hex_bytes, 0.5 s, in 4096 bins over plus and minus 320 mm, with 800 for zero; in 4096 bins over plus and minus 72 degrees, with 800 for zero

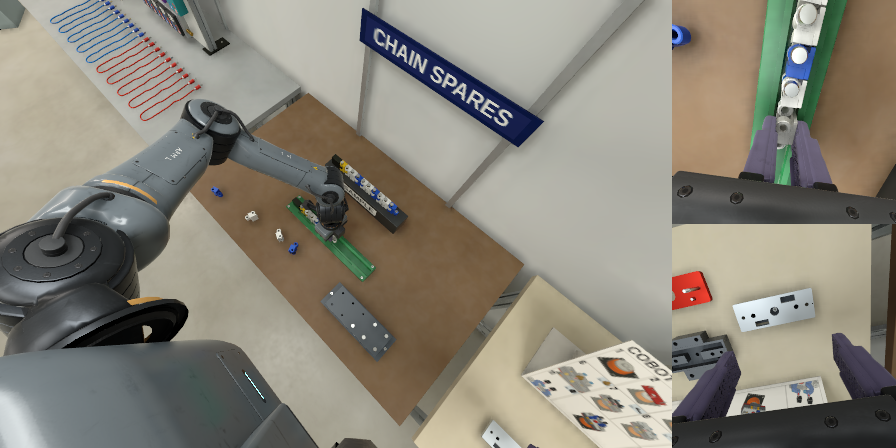R 464 734 -288, 0 100 0, -68 0 73, 94. L -14 871 302, 0 100 0, 71 0 70, 18. Base. Head 47 69. Camera 921, 0 93 36, 100 0 0

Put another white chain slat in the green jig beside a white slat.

8008008008008008000008418017FB8027FE800AD1800800800800800
